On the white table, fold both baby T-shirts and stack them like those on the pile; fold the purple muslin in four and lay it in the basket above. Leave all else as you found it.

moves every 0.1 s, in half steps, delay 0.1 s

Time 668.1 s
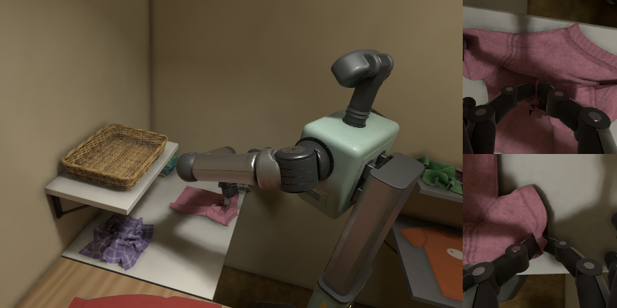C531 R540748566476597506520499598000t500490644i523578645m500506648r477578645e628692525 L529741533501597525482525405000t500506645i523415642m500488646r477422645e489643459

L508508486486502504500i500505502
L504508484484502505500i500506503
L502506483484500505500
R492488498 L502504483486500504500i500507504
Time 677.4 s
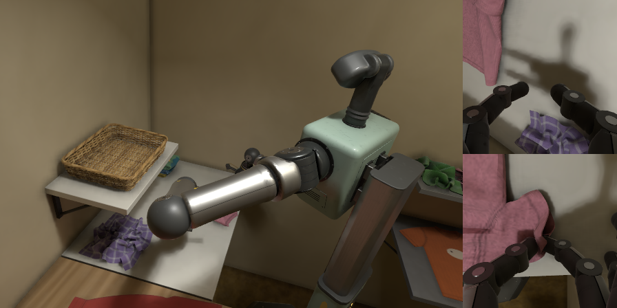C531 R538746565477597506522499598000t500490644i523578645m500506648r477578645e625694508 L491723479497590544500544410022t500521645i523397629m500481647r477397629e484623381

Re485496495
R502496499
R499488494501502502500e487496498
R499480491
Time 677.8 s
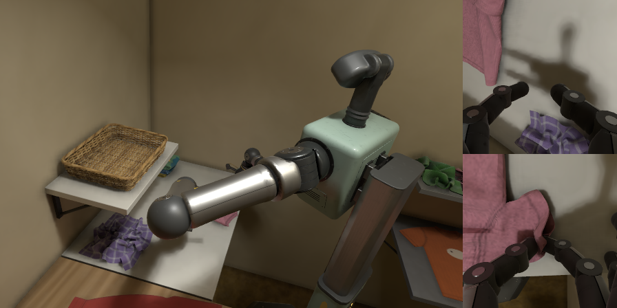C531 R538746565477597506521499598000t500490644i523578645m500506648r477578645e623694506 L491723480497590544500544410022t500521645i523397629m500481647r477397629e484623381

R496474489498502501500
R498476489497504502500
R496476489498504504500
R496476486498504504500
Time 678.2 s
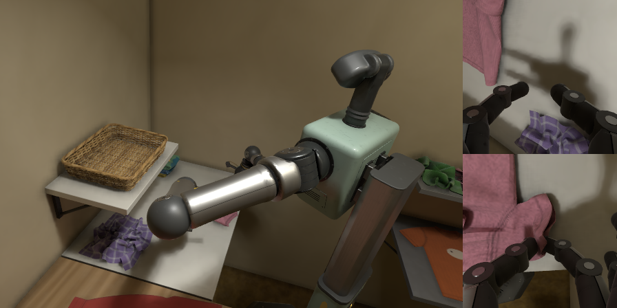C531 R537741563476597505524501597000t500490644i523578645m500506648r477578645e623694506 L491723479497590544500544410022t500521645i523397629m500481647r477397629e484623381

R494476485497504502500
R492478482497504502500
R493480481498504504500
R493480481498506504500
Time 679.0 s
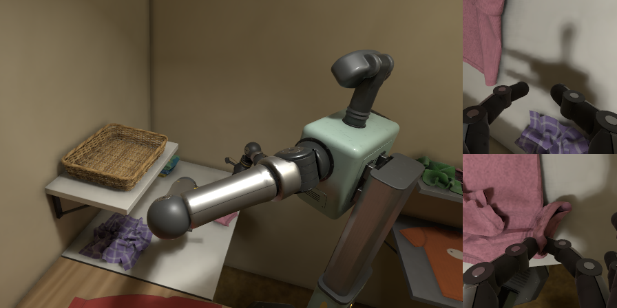C531 R533732555472596503530506595000t500490644i523578645m500505648r477578645e623694506 L491723479497590544500544410022t500521645i523397629m500481647r477397629e484623381

R490482478497506502500
R490484478495506503500
R490486478494506506500
R490488478496506505500
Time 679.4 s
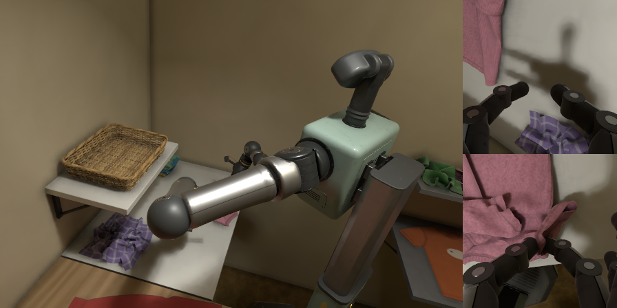C531 R531728550470595502534509594000t500490644i523578645m500505648r477578645e623694506 L491723479497590544500544410022t500521645i523397629m500481647r477397629e484623381

R494492485
R500496496498502501500
hold
hold
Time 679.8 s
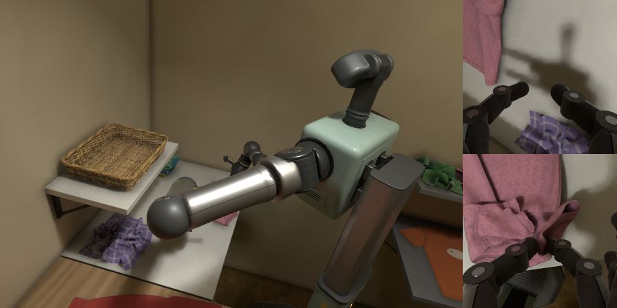C531 R529727547468595500537512592000t500490644i523578645m500505648r477578645e622694504 L491723479497590544500544410022t500521645i523397629m500481647r477397629e484623381

hold
hold
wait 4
R501496497511502498500
R500494496519504496500
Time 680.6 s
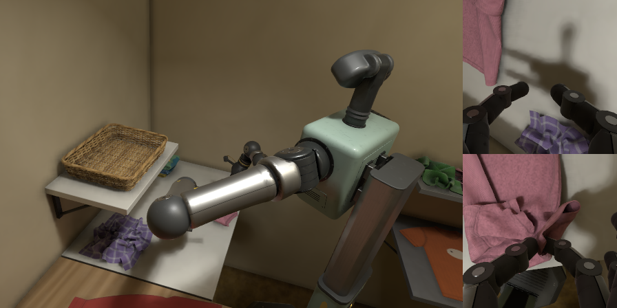C531 R529727547468595500537513592000t500490644i523578645m500505648r477578645e622694504 L491723480497590544500544410022t500521645i523397629m500481647r477397629e484623381

R501496495522504494500
R500496493522504494500
R499496494520504495500
R499496494519504496500
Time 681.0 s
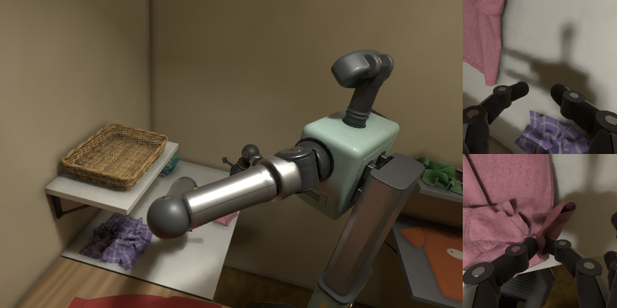C531 R528726546472595516540497592000t500490644i523578645m500505648r477578645e627694519 L491723479497590544500544410022t500521645i523397629m500481647r477397629e484623381

R499496491515502505500
R498496489509502516500
R499496487503500521500
R497496488503498521500
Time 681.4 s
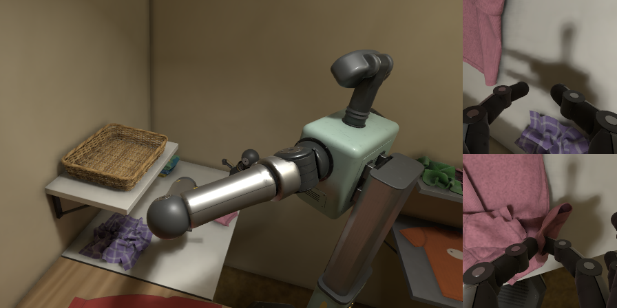C531 R527726545469591527542488590000t500490644i523578645m500505648r477578645e630692527 L491723480497590544500544410022t500521645i523397629m500481647r477397629e484623381

R496496486505498520500
R496496489505500520500
R499498494504500514500
R501498497
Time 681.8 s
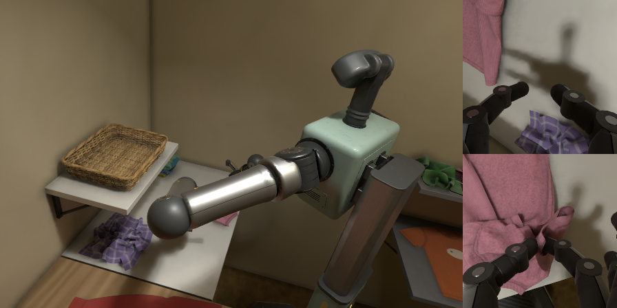C531 R526725542455585529543492590000t500490644i523578645m500505648r477578645e636695518 L491723479497590544500544410022t500521645i523397629m500481647r477397629e484623381

hold
hold
hold
R502500499 L503496501e497492502
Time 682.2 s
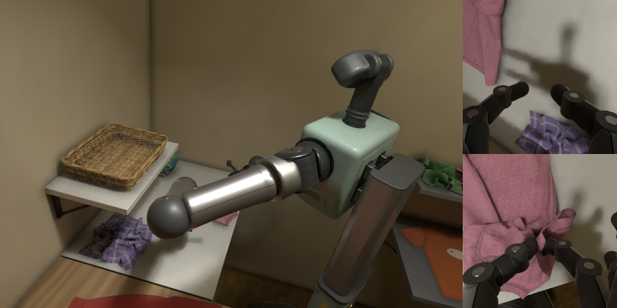C531 R526725542453583530543493590000t500490644i523578645m500505648r477578645e637695516 L491723480497590544500544410022t500521645i523397629m500481647r477397629e484623381

L503490501e497486502
Re504484486 L503482501e499482503
R504500500e505478481 L504474500e500476500
Re505472472 L504468500e498470501
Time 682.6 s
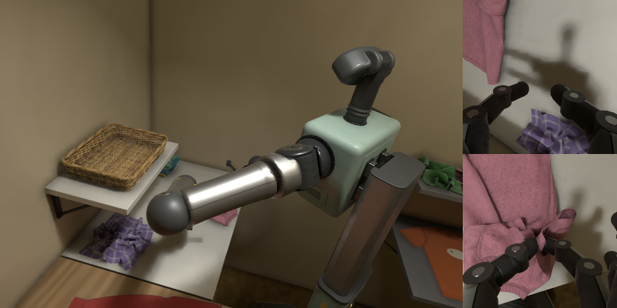C531 R525725542453583530543492590000t500490644i523578645m500505648r477578645e638694515 L491720480497590544500544410022t500521645i523397629m500481647r477397629e483621382

Re503468468 L502462499e498464501
Re504466470 L502462499e498462501
Re502466476 L503464501e499466503
R502498499e501468478 L503466501e499468503
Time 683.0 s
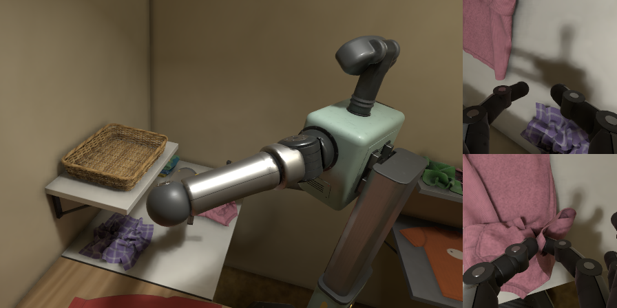C531 R526725542453583530543492590000t500490644i523578645m500505648r477578645e639687509 L491713479497590544500544410022t500521645i523397629m500481647r477397629e483613382

Re499474487 L503472501e500474500
R503496498 L503480501e500484500
Le499492498
hold
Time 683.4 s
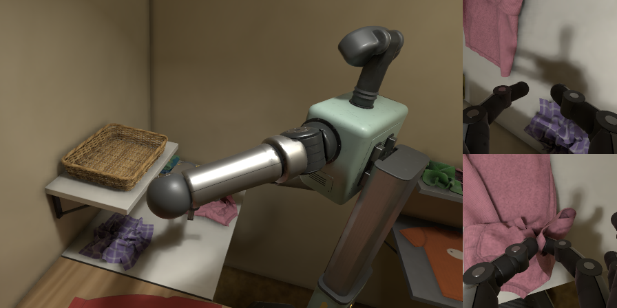C531 R526725542453583530543492590000t500490644i523578645m500505648r477578645e640681506 L491708480497590544500544410022t500521645i523397629m500481647r477397629e483608382

R503498501
R503498501
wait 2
Re502500511
Re505500525
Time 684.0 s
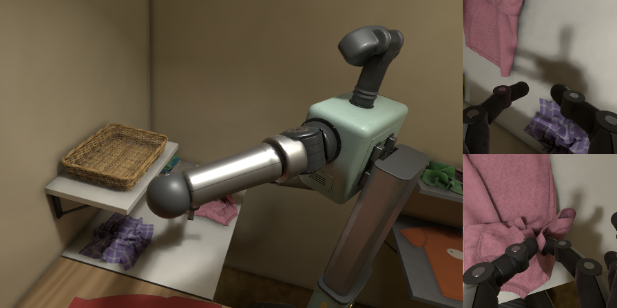C531 R526725542453583530543492590000t500490644i523578645m500505648r477578645e640681506 L491708480497590544500544410022t500521645i523397629m500481647r477397629e483607382

Re506498534
R499500494498502501500
R495502484495504503500
R492504474494504501500
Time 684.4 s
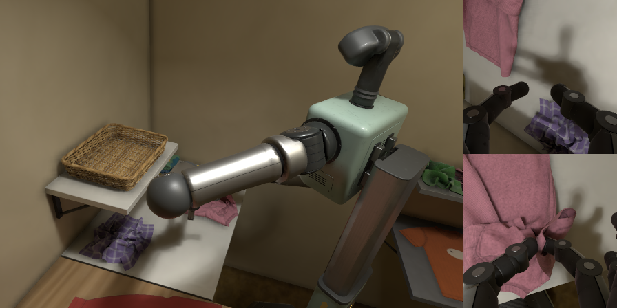C531 R525725542453583530544493590000t500490644i523578645m500505648r477578645e641681511 L491708480497590544500544410022t500521645i523397629m500481647r477397629e483607382

R490506475494504501500
R491506477494504501500
R492506479494504501500
R492508479494504501500e486500492
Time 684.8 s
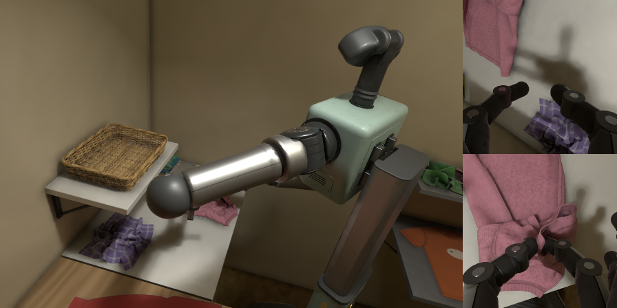C531 R523727536453584527547497588000t500490644i523578645m500505648r477578645e638681507 L491708479497590544500544410022t500521645i523397629m500481647r477397629e483607382

R493512481493504500500
R492514482493504500500
R492512482495504499500
R493514481495504499500
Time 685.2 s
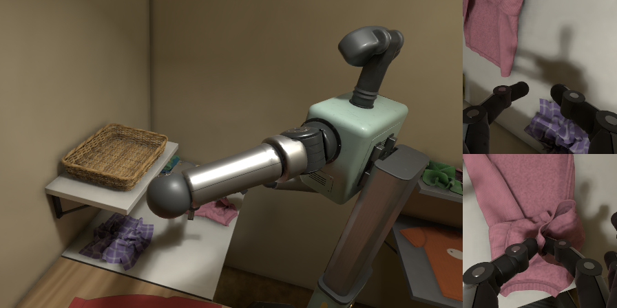C531 R521729532454586524549502587000t500490644i523578645m500505648r477578645e636681505 L491708480497590544500544410022t500521645i523397629m500481647r477397629e483608382

R492514482495502499500
R494516482495502499500
R493514483494504501500
R495516484493504500500
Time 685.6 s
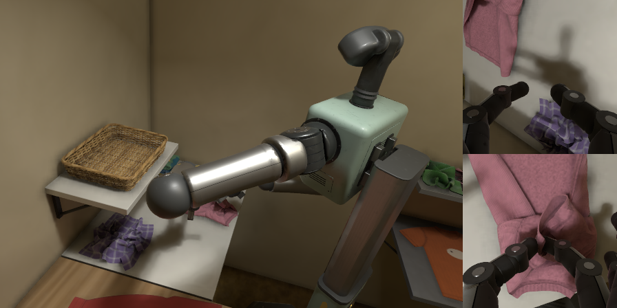C531 R519733528456587522551505586000t500490644i523578645m500505648r477578645e633681502 L491708480497590544500544410022t500521645i523397629m500481647r477397629e483608382

R495516484495504499500
R496518486495504499500
R495518487495504499500
R497512490
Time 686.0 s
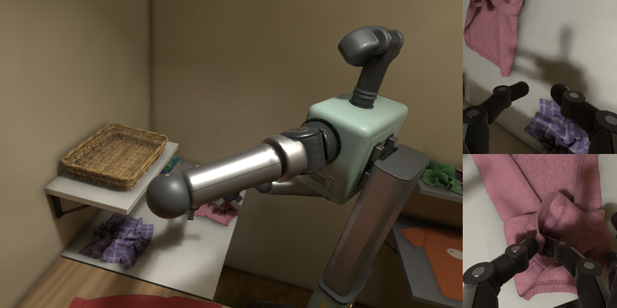C531 R517737525457588519554508584000t500490644i523578645m500505648r477578645e630680498 L491708480497590544500544410022t500521645i523397629m500481647r477397629e483608382

R500502496
hold
hold
hold
hold
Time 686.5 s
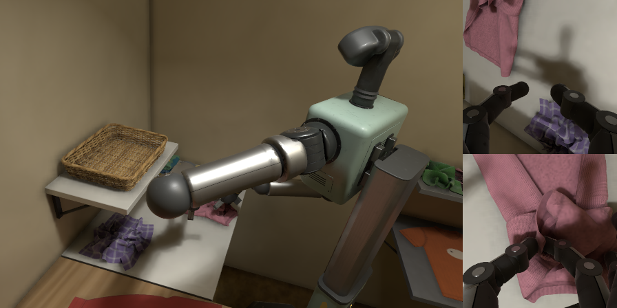C531 R516739523458589518555509583000t500490644i523578645m500505648r477578645e629680497 L491708480497590544500544410022t500521645i523397629m500481647r477397629e483608382

R503498494498502501500
R506498487497504499500
R507498484496506498500
R507498484496506498500
R507496484495506499500e498500504
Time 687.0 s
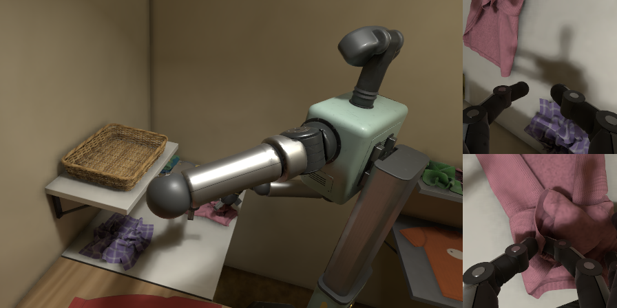C531 R517739521459589518557510581000t500490644i523578645m500505648r477578645e628680496 L491708480497590544500544410022t500521645i523397629m500481647r477397629e483608382

R507498484495506499500e501500509
R506500487496506498500e496500509
R506504487496508498500e494500506
R505506485496508498500e492498502
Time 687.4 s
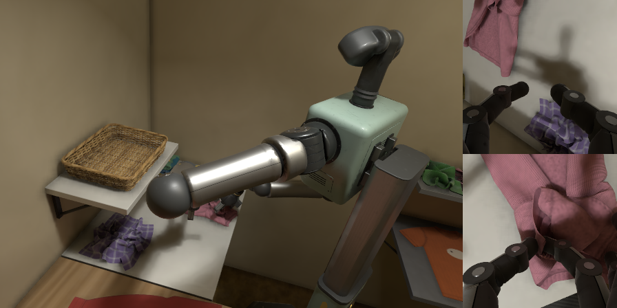C531 R518739518461591517561512578000t500490644i523578645m500505648r477578645e629680497 L491708480497590544500544410022t500521645i523397629m500481647r477397629e483608382

R505504485496508498500
hold
R502500496
hold
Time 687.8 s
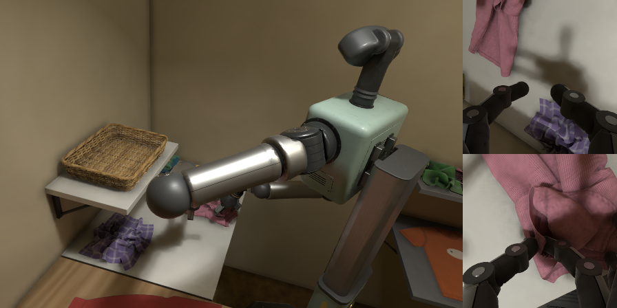C531 R518740515464592516565512575000t500490644i523578645m500505648r477578645e628679497 L491708480497590544500544410022t500521645i523397629m500481647r477397629e483607382

hold
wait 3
R501498497t500524486i500502499m500460470r500502500
R500498496t500512493i500510495m500477484r500510495e496500509
R497498495t500496499i500519489m500503496r500517490e495500515
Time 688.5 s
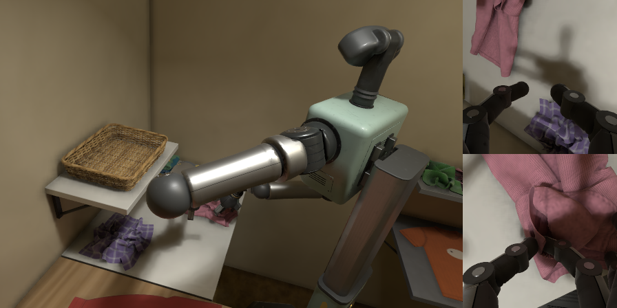C531 R518740515464592516565512575000t500490644i523578645m500505648r477579645e627679497 L491708480497590544500544410022t500521645i523397629m500481647r477397629e483607382

R497500495t500489501i500518489m500514499r500518488e494500510
R497500495t500487502i500513491m500516500r500513491e493500504
R499500494t500489502i500509493m500514501r500510492
R499500494t500495501i500506495m500505500
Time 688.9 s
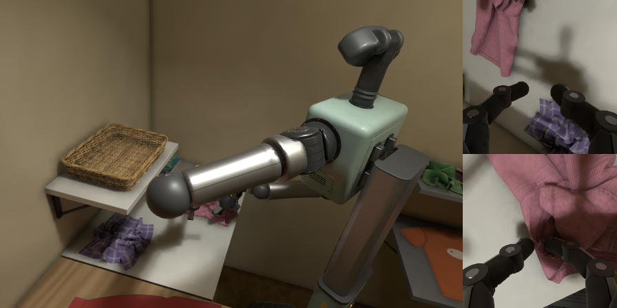C531 R517740514464592516565512575015t500483644i523597634m500515646r477597634e627680500 L491708480497590544500544410022t500521645i523397629m500481647r477397629e483608382

R497500495
R497502495m500499500
R496506493e491498505
R495506491e492498509
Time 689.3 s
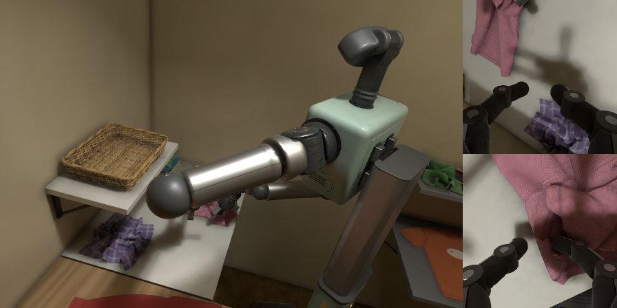C531 R516741513464592516565513575025t500478645i523602629m500521646r477602629e626679499 L491708480497590544500544410022t500521645i523397629m500481647r477397629e483608382

R496506493e493498508
Re495498503
hold
hold
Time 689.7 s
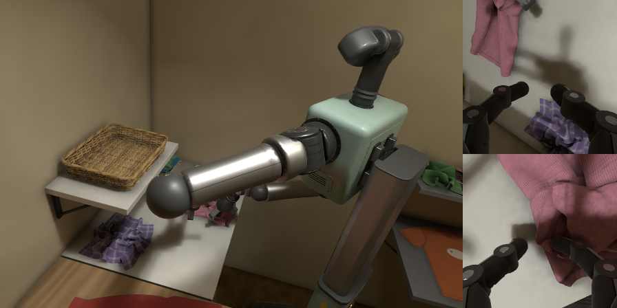C531 R515742511464592516565512575025t500478645i523603629m500520646r477603629e625679501 L491708480497590544500544410022t500521645i523397629m500481647r477397629e483608382

hold
R504484500
R506470499
R506464499
R508464502
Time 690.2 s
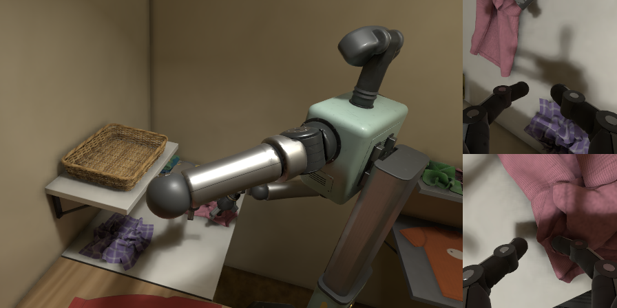C531 R515739511464592516565513575025t500478645i523603629m500520646r477603629e625679501 L491708480497590544500544410022t500521645i523397629m500481647r477397629e483608382

R519468512504494502500
R530474524509488504500
R539478531510486506500
R537476532511486507500e548504535
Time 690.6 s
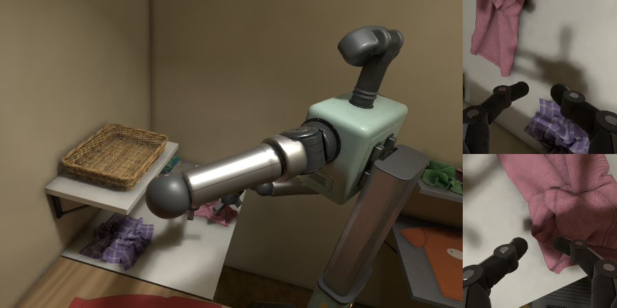C531 R518733514461591518562511578025t500478645i523603629m500520646r477603629e630680506 L491708480497590544500544410022t500521645i523397629m500481647r477397629e483608382

R535476533513486506500e547502537
R534478531513486506500e546502531 L502498499
R536478530510484506500e551500524
R537476532510484506500e551498521
